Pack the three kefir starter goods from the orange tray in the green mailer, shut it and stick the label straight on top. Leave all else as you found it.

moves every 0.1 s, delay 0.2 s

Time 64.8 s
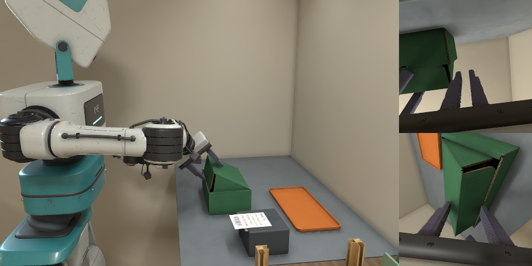C515 R510610531548569554421560493068e480551420 L500609562599511510490500600017e376598604

R499496499e500495500 L506498501500501499500
R498492497e501491497 L513495501500503499511
R497486492 L523491502500505500500
R496482485501500498460 L532487501500507502500
R498484475502500495460 L534483498500508504500
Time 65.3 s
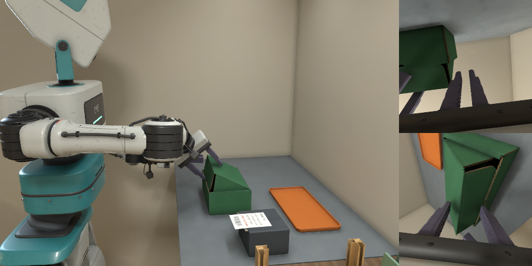C515 R509608530548569554421560493068e480548419 L504608562599510507493500600017e380597606

R502492464502500492460 L531483493500508507500
R505501455502500490464 L525487486500508510500
R507506450503501488500 L519492480500508512500
R507508449504501487500e479520447 L513497473500508514500
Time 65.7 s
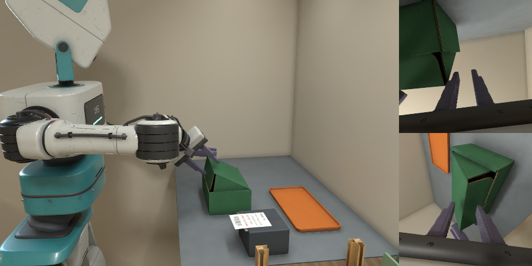C515 R508602517554563555427568494028e476548403 L518600559598517496505500600028e398590613

R507509448503501487500e473520448 L509500469501508516500
R508510448502502487500e469519450 L503501464502509519500
R508511448502502487500e463519451 L497502460502509521500
R508510449502502487500e459517455 L491501459503510522500
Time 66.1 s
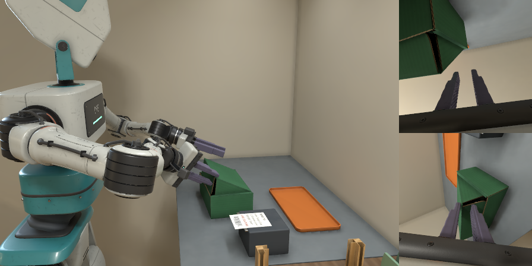C515 R510605495566549557442581498024e463557380 L522599547591538485516499599028e415586613

R508510449501502487500e456514460 L488501461504509521500
R508510449500502487500e455509464 L487504470504507517500
R508510450499501488500e458504472 L488509480502505511500
R507510455498501489500e464500477 L490514490501503506500
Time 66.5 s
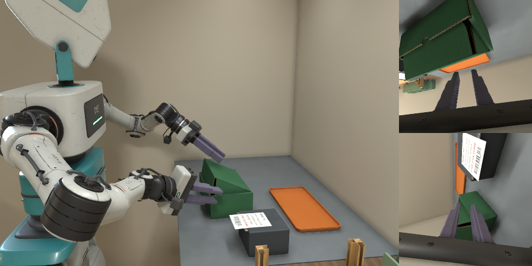C515 R512610472576535555458591500023e443563363 L517600531573565478529499596028e435585604

R505508461498501491500 L492517496500501502500
R504506472498500494500 L493521499
R503503483499500496500 L494522500
R502501493 L496520500
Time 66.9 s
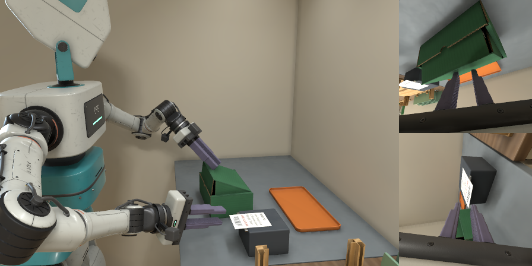C515 R513614453581525553472596498023e430562356 L513606527567571477533500594028e434588604

L498516500
L499513500
L500510500
L500507500
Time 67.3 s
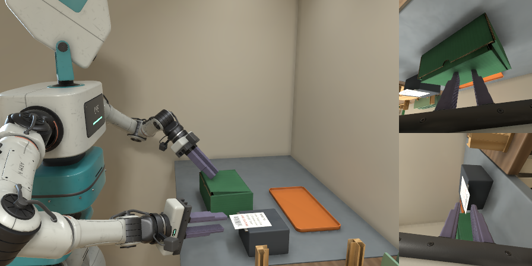C515 R514615450582523553474597497023e428562356 L511614527567571477533500594028e431590604

R500500500 L500504500
L500503500
hold
hold
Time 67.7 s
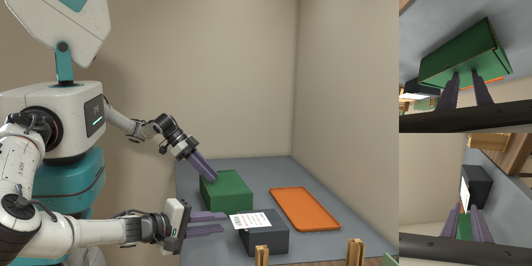C515 R514614450582523553474597497023e428562356 L511615527567570477533500594028e430591604

R502501502 L501500498500499501500
R505502504 L501496496500498501500
R510503507 L502490493499497501500e514499493
R513503509 L504484494500496500500
R515504510 L505483503500497500500
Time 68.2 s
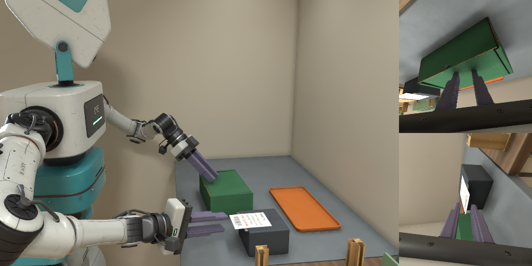C515 R515615451582523553474597497023e431564357 L512614526567571478531500595028e433591602

R515504511 L506485513500498500500
R513502510 L507488524
R510501507 L507491531
R505501504 L506492531
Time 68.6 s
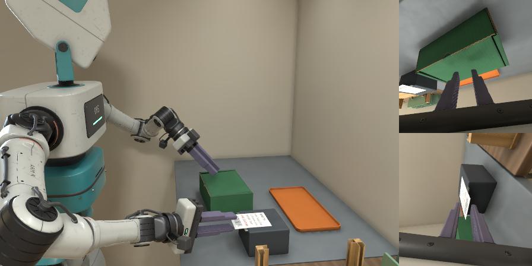C515 R522617455582523553474597497023e437566361 L514608528568571481527500596028e435588604

R503501502 L505493526
L504495518
L503498511
L501499506
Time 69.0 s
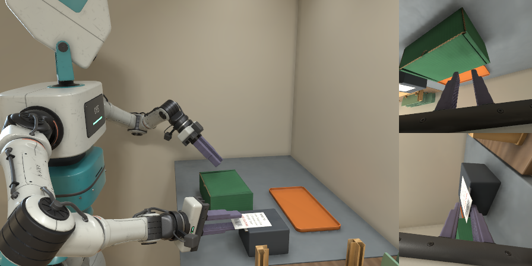C515 R525617457582523553474597497023e439567362 L517604541568571481527500596028e429582610

hold
hold
R500500500500500500476
hold
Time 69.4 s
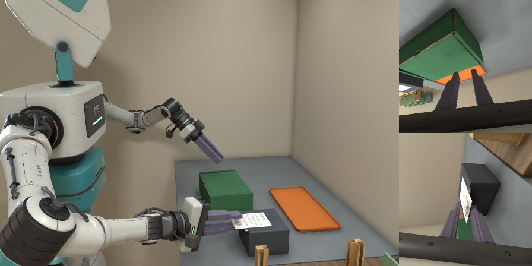C515 R525617457582523553474597497023e439567362 L518604543568571481527500596028e428582611

hold
hold
hold
hold
hold
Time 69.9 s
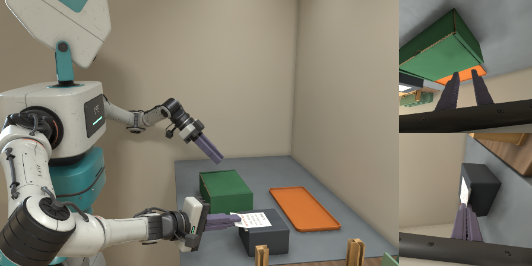C515 R525617457582523553474597497000e439567362 L518604543568571481527500596028e428582611

hold
R499497499
R498494498
R496488497
R494482497
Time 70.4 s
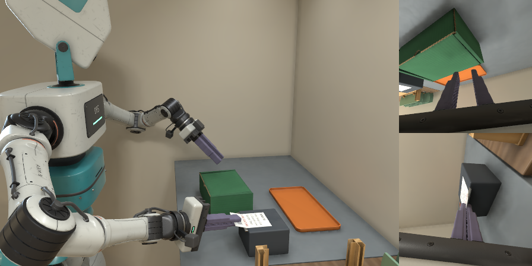C515 R524616456582523553474597497000e438566361 L518604543568571481527500596028e428582611

R493480503
R493481511500499500500e504491501
R492485524500499499500e516496509
R491488536501499499500
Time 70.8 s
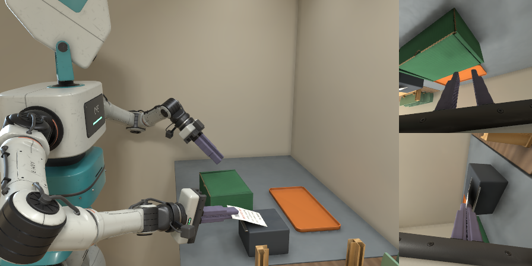C515 R521608458581524553474597497000e437562360 L518604543568571481527500596028e428581611

R491492544
R491493547500499500500
R491495548e535510536
R490496549500499500500e533511540
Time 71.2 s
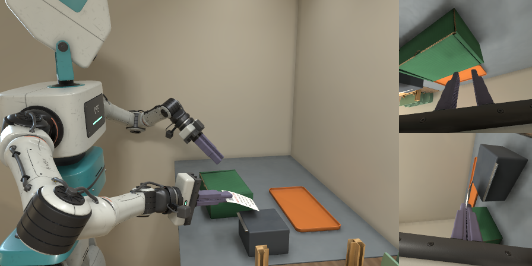C515 R519604476581523554475597497000e450566369 L518604543568571481527500596028e428581611

R490499549500499500500e530512543
R490500548500499500500e526512545
R490501548e522512547
R490502548500499500500e518512548
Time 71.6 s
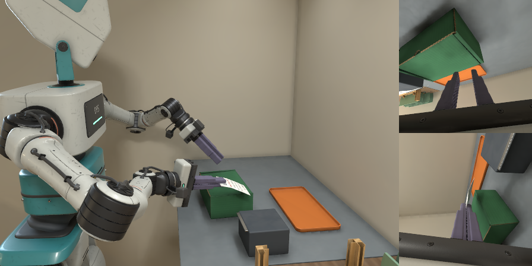C515 R516603495580523555475597497000e465571387 L518604543568571481527500596028e428582611

R490502545
R491502540499499501500
R494501529
R496501517
